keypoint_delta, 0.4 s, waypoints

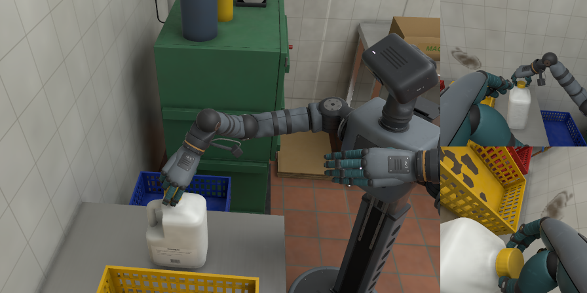R -129 808 754, -39 91 12, -31 0 -95, 39, tips 14 19 124, 24 73 125, 6 74 125, -10 40 60, -21 40 55. L 282 601 656, -35 66 66, 94 26 24, 96, tips 15 12 123, 21 -106 124, 4 -106 125, -13 -107 122, -28 -104 102. Camera 1073, 0 65 76, 100 1 0

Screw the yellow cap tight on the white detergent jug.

R491507482530500512508501557t505530491i498486497m500484495r500501496l500501497 L500500499500500500500501500
